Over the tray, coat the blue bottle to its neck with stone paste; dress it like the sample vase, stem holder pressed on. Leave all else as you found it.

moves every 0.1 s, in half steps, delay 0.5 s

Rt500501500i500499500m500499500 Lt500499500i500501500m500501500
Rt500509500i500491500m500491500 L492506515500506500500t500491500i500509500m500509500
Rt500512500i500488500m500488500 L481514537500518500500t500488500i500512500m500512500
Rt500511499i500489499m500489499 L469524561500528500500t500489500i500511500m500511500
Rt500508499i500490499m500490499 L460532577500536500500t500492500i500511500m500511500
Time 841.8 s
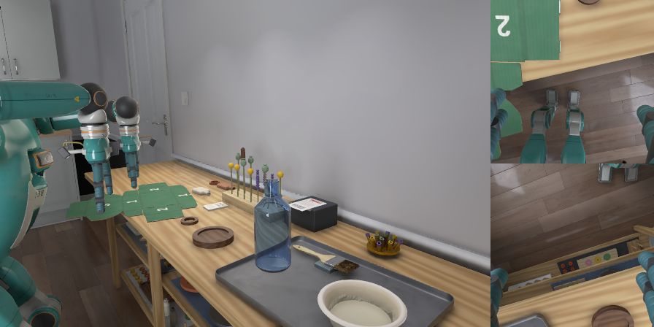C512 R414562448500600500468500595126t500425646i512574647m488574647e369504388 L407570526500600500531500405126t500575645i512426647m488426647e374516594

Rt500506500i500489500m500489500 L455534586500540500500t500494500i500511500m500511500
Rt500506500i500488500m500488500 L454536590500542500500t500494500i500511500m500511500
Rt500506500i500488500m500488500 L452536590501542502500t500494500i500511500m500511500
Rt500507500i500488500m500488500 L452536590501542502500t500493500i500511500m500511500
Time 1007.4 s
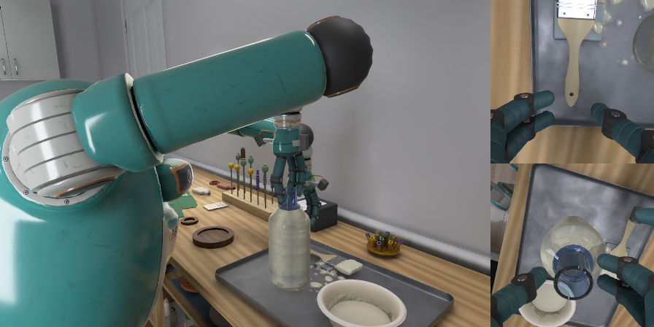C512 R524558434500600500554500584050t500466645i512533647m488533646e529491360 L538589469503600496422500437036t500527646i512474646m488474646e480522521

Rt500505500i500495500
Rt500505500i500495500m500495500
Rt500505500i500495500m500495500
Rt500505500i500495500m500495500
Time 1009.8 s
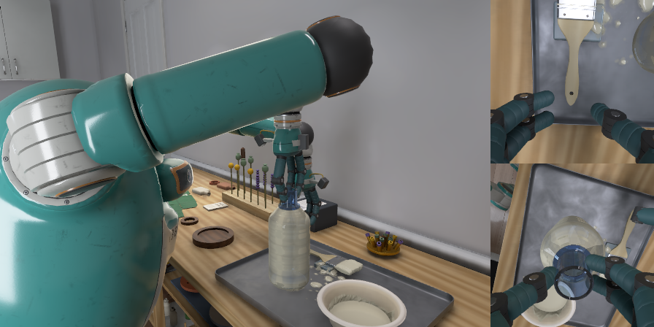C512 R524558434500600500554500584027t500478645i512521646m488522646e529491360 L538589469503600496422500437036t500527646i512474646m488474646e480521521

R469468448500466500500t500529486i500477491m500476491 L512416554526504494500t500526500i500473500m500473500
R461486431500454500500t500530485i500476490m500475490 L512416554526504494500t500524500i500477500m500477500
R460496425500452500500 L512416556526502494500t500515500
R461496431500456502500 L512414556528502492500t500507500i500490499m500490499
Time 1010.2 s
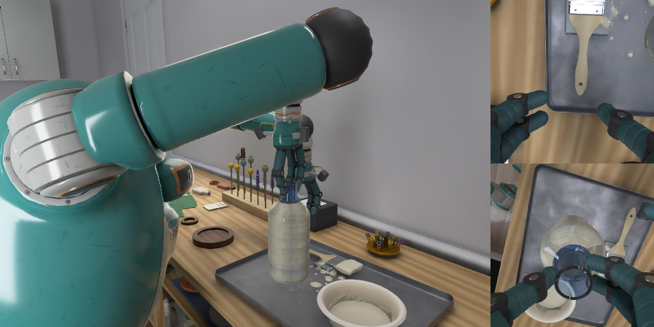C512 R524553433500600500553500585027t500478645i512521646m488522646e528489360 L539582473505600503422506438056t500537646i512465647m488465647e480518521

R469498448498466501500 L510416556528504492500t500505499
R478498462498474500500 L511416558528504492500t500503499e488456499
R488498481 L512420556526502494500e488458497
R495496495500496502500 L511424552524502493500
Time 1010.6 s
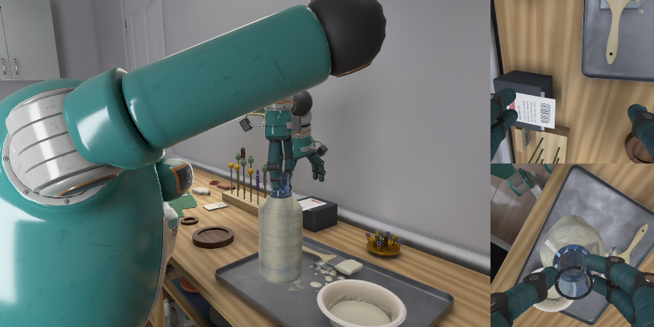C512 R517548421501600501528499596026t500478645i512521646m488522646e528485350 L542564486510597522421521443119t500569646i512433647m488433647e479508522

L507440541520502494500
L506460528513502497500e495476497
L503478515e497482497
L501492504502500499500e498494500
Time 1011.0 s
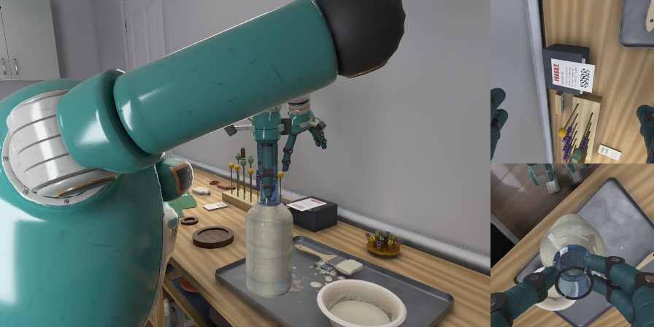C512 R511548411501600500505500600026t500478645i512521646m488522646e528486339 L544546498516590541421537451126t500575646i512426646m488426646e476499522

Le500500500
hold
hold
hold
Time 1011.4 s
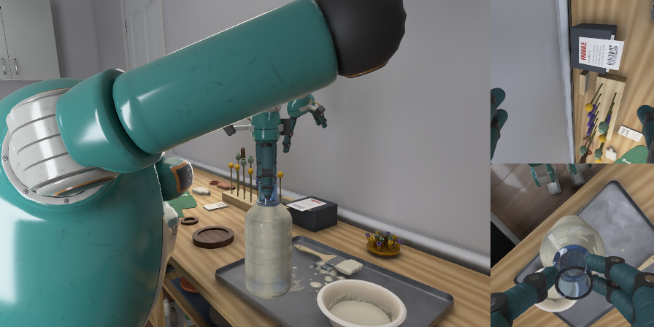C512 R511548411500600500504500600026t500478645i512521646m488522646e528486339 L546534507520584551422545457126t500575645i512426646m488426646e474492522

R500498500
B498503506
B495509518
B490517532
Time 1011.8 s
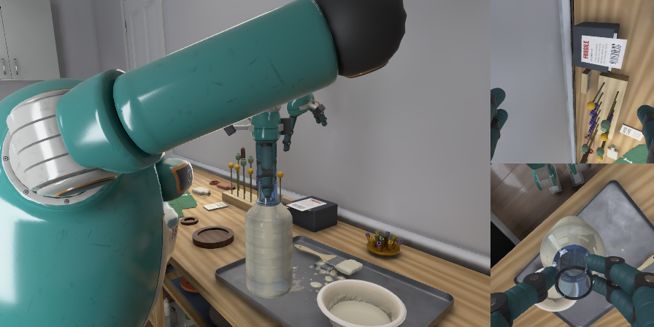C512 R511547411500600500505500600026t500478645i512521646m488522646e528486339 L546533507520583552422546457126t500575645i512426646m488426646e474491522

L494500507500500500500 B486524545
B483528555
B481531561
B481531562
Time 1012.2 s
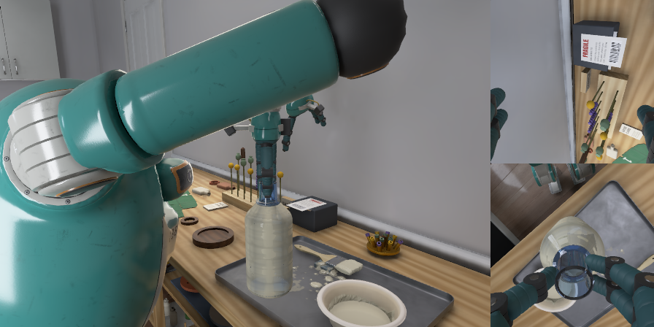C512 R511548412500600500503500600026t500478645i512521646m488522646e528486339 L545534508520583552422545456126t500575645i512426646m488426646e473491522

B482530560
B484527553
B486523544
B490516532
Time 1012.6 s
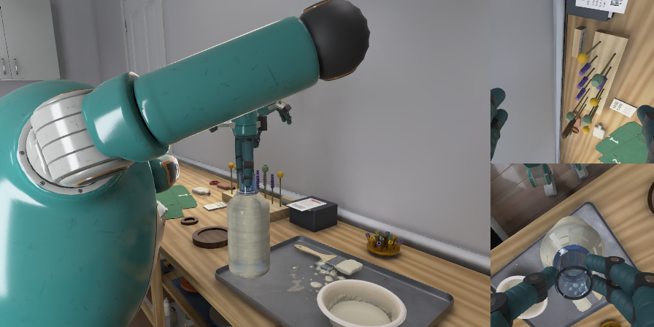C512 R499547433500600500489500599026t500478645i512521646m488522646e527486360 L519534533512583554429545446126t500575645i512426646m488426646e450491534

B495508517
hold
Rt500529487
hold
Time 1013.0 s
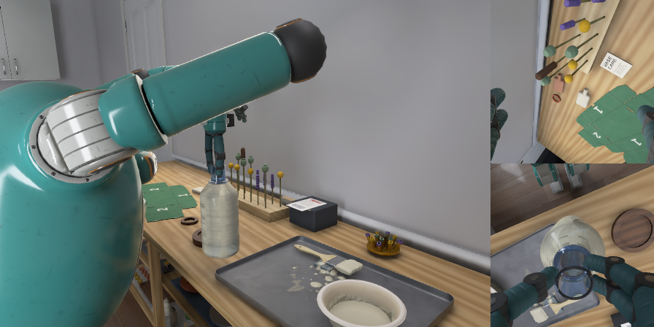C512 R481547455500600500472500596026t500478645i512521646m488522646e522486389 L484534557503583555440545434126t500575645i512426646m488426646e415491547

hold
hold
hold
hold
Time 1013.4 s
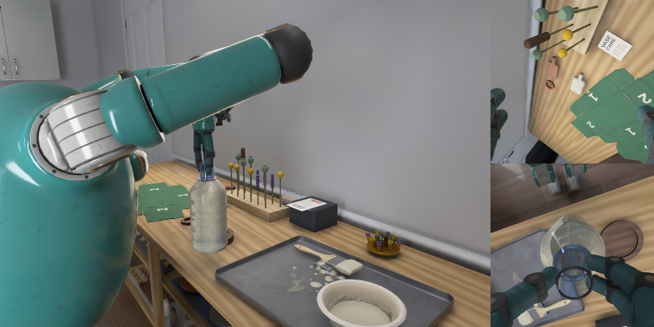C512 R476547460500600500468500595026t500478645i512521646m488522646e519486399 L474534562500583555443545432126t500575645i512426646m488426646e402491550

hold
hold
hold
hold
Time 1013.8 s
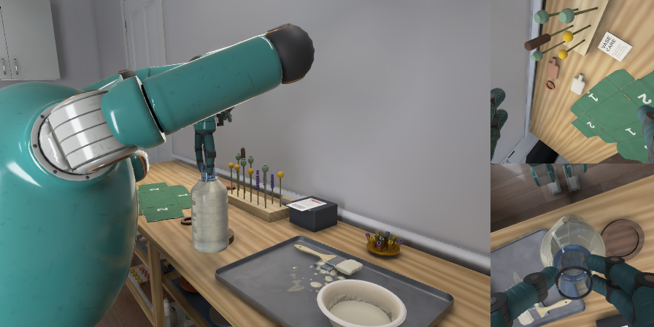C512 R477547460500600500468500595026t500478645i512521646m488522646e519486399 L475534562500583555443545432126t500575645i512426646m488426646e402491550

hold
hold
hold
hold
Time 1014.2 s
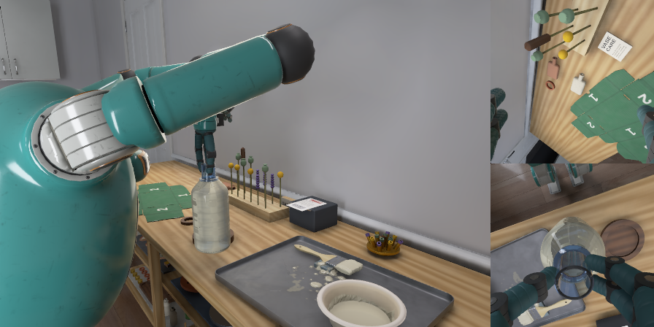C512 R477547460500600500468500595026t500478645i512521646m488522646e519486399 L475534562500583556443545432126t500575645i512426646m488426646e402491550

hold
hold
hold
hold
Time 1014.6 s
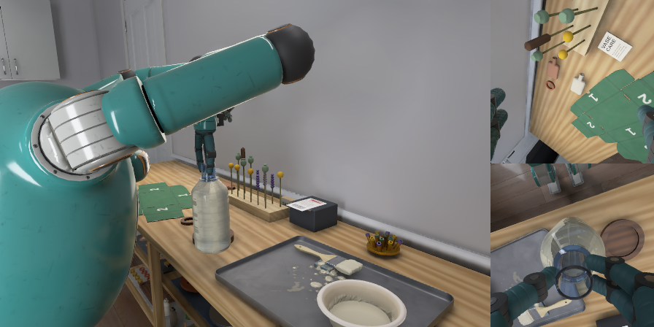C512 R477547460500600500468500595026t500478645i512521646m488522646e519486399 L475534562500583556443545432126t500575645i512426646m488426646e402491550

hold
hold
hold
hold
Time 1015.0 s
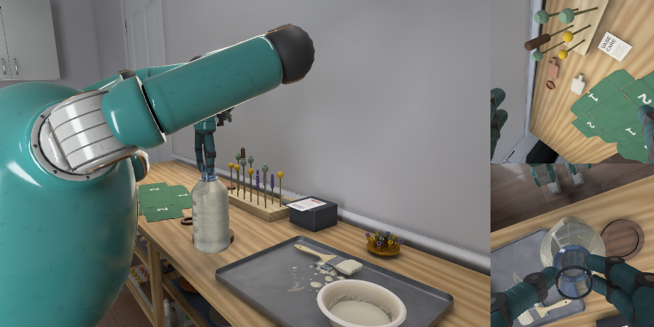C512 R477547460500600500468500595026t500478645i512521646m488522646e519486399 L475534562500583556443545432126t500575645i512426646m488426646e402491550

hold
hold
hold
hold
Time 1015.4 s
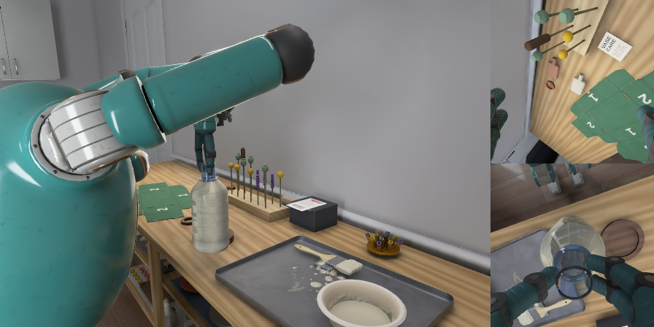C512 R477547460500600500468500595026t500478645i512521646m488522646e519486399 L475534562500583556443545432126t500575645i512426646m488426646e402491550

hold
hold
hold
hold
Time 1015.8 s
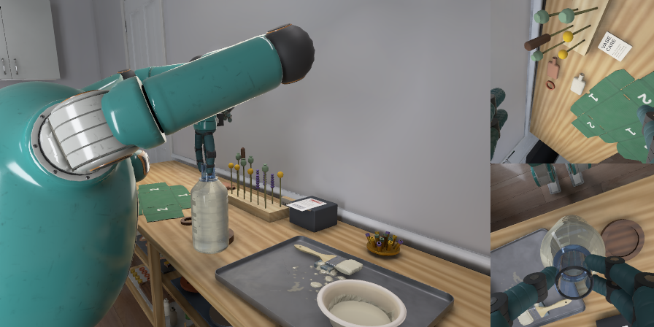C512 R477547460500600500468500595026t500478645i512521646m488522646e519486399 L475534562500583556443545432126t500575645i512426646m488426646e402491550

hold
Ri500475489
hold
hold
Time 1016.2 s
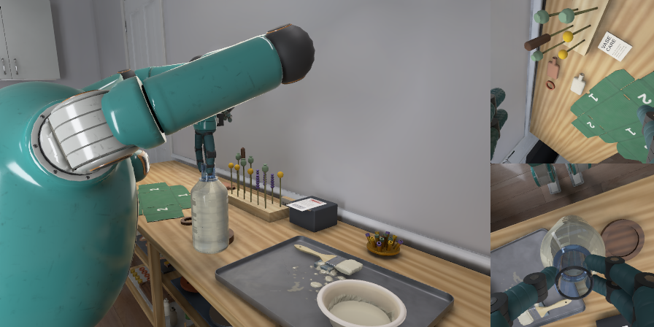C512 R477547460500600500468500595026t500478645i512521646m488522646e519486399 L475534562500583556443545432126t500575645i512426646m488426646e402491550

hold
hold
hold
hold
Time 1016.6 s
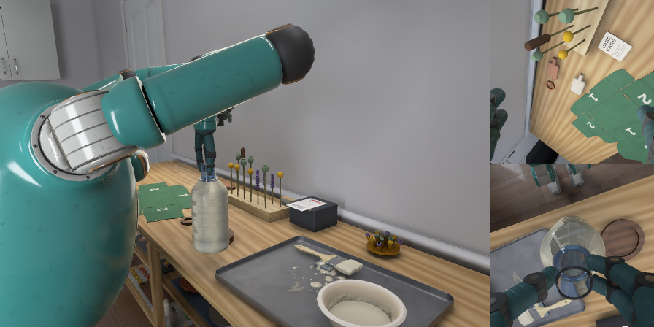C512 R477547460500600500468500595026t500478645i512521646m488522646e519486399 L475534562500583556443545432126t500575645i512426646m488426646e402491550

hold
hold
hold
hold
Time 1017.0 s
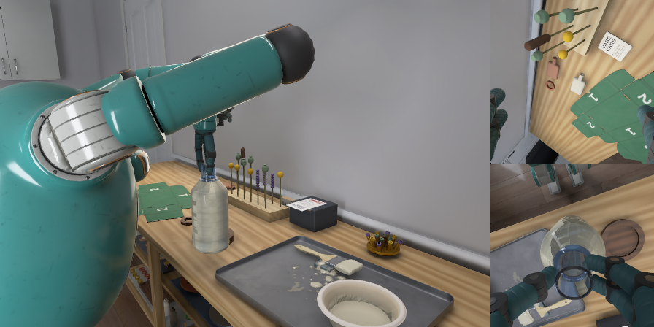C512 R477547460500600500468500595026t500478645i512520646m488522646e519486399 L475534562500583556443545432126t500575645i512426646m488426646e402491550

hold
hold
hold
hold
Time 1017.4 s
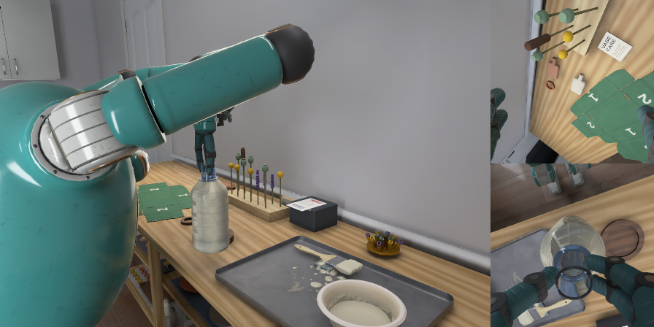C512 R477547460500600500468500595026t500478645i512520646m488522646e519486399 L475534562500583556443545432126t500575645i512426646m488426646e402491550

R498496526
R495496556
R491498584
R489498598
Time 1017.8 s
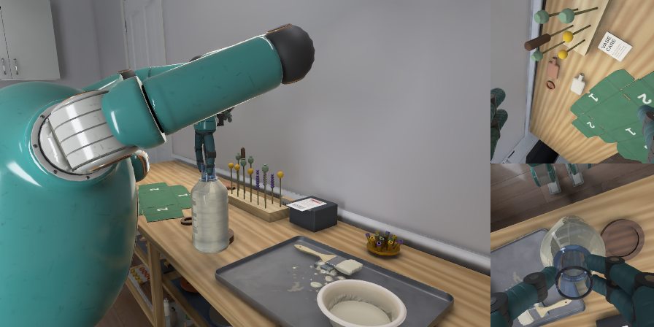C512 R477547460500600500468500595026t500478645i512520646m488522646e519486399 L475534562500583556443545432126t500575645i512426646m488426646e402491550

R490498604
R490498603
R492502586e456506566
R494508568e463508551
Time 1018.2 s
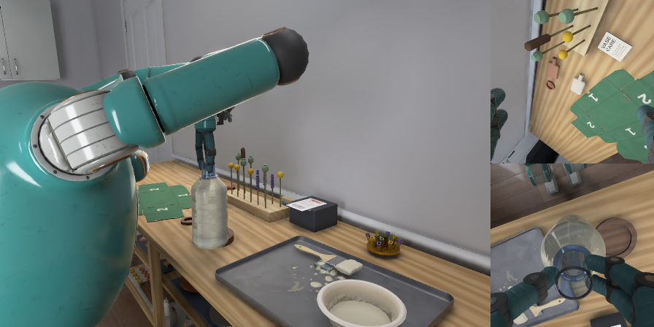C512 R476547468500600500468500595026t500478645i512520646m488522646e517487404 L475534562500583556443545432126t500575645i512426646m488426646e402491550

R497520538e481512528
R499530514e495514511
R502526500
R500518498
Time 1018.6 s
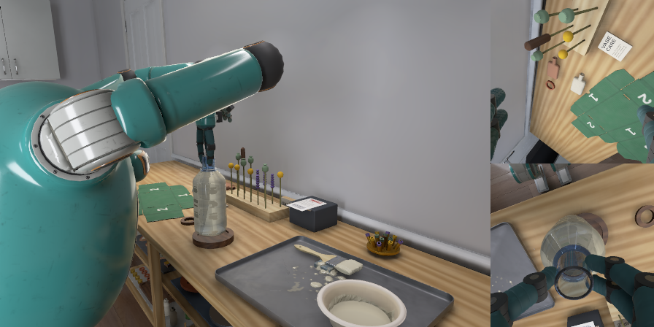C512 R474548490500600499468500595026t500478645i512520646m488522646e509489422 L475534562500583556443545432126t500575645i512426646m488426646e402491550

R500512500
R498510500
R498506500
hold
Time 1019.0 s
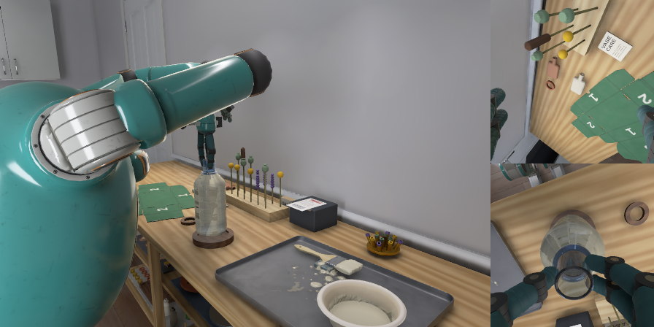C512 R474553497500600500468500595026t500478645i512520646m488522646e504492429 L475533562500583556443546432126t500575645i512426646m488426646e402491550

hold
hold
hold
hold
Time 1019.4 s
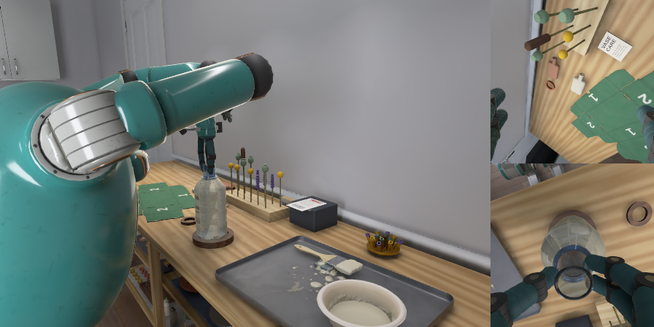C512 R473556497500600500468500595026t500478645i512520646m488522646e504494429 L475534562500583555443545432126t500575645i512426646m488426646e402491550

hold
hold
hold
hold
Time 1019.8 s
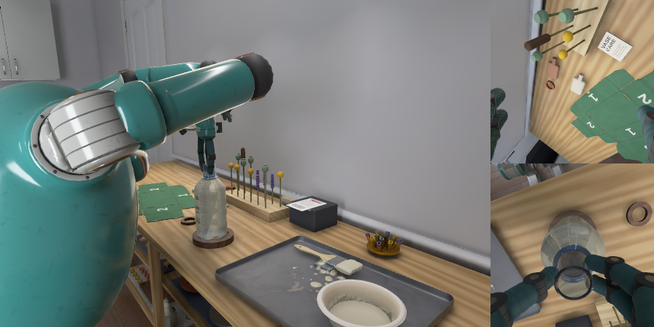C512 R474556497500600500468500595026t500478645i512520646m488522646e504494429 L475534562500583555443545432126t500575645i512426646m488426646e402491550

hold
hold
hold
hold
